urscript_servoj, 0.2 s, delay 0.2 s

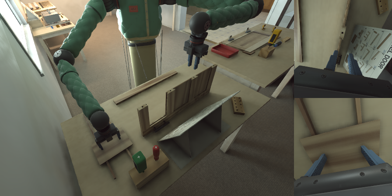R joints 61 33 -77 68 69 -77 5, 912 -258 29, 0 0 -100, -49 87 0, 100. L joints 80 53 -79 114 85 -95 1, 705 239 352, 0 0 -100, 86 52 0, 30. Torso joints 830. Base. Camera 1365 -35 782, -72 2 -69, 9 99 -7
servoj([1.0668, 0.5759, -1.3502, 1.1890, 1.2015, -1.3516, 0.0903]) # right
rq_move(24) # right
servoj([1.3895, 0.9242, -1.3816, 1.9926, 1.4813, -1.6537, 0.0255]) # left
rq_move(186) # left
set_torso([0.830])
set_base([0.000, 0.000, 0.0000])

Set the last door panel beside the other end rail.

servoj([1.0289, 0.7053, -1.3664, 1.3793, 1.1928, -1.3414, 0.1601]) # right
servoj([1.3891, 0.9235, -1.3821, 1.9914, 1.4807, -1.6536, 0.0250]) # left
set_base([0.000, 0.000, 0.0002])
